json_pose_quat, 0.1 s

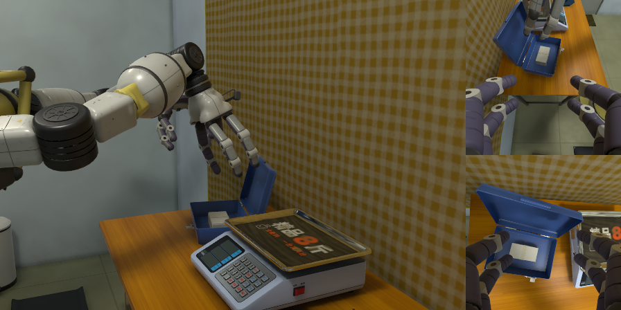R 809 208 220, 41 5 -91, 52 -83 19, 145, tips 30 -85 235, 29 85 234, -29 85 234, -29 -85 234. L 608 468 242, 35 -57 -74, -85 -53 0, 115, tips 29 70 235, 29 -70 235, -29 -71 235, -29 70 235. Camera 1043 -1175 559, -16 96 -22, 99 17 0
{"right": {"position": [0.809, 0.208, 0.220], "rotation": [0.039, 0.933, 0.290, 0.210], "gripper": 0.145, "thumb": [0.030, -0.085, 0.235], "index": [0.029, 0.085, 0.234], "middle": [-0.029, 0.085, 0.234], "ring": [-0.029, -0.085, 0.234]}, "left": {"position": [0.608, 0.468, 0.242], "rotation": [0.174, 0.816, -0.453, 0.314], "gripper": 0.115, "thumb": [0.029, 0.070, 0.235], "index": [0.029, -0.070, 0.235], "middle": [-0.029, -0.071, 0.235], "ring": [-0.029, 0.070, 0.235]}}

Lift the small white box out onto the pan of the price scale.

{"right": {"position": [0.777, 0.214, 0.175], "rotation": [0.011, 0.956, 0.236, 0.174], "gripper": 0.146, "ring": [-0.029, -0.086, 0.234]}, "left": {"rotation": [0.174, 0.816, -0.453, 0.313], "middle": [-0.029, -0.071, 0.234]}}
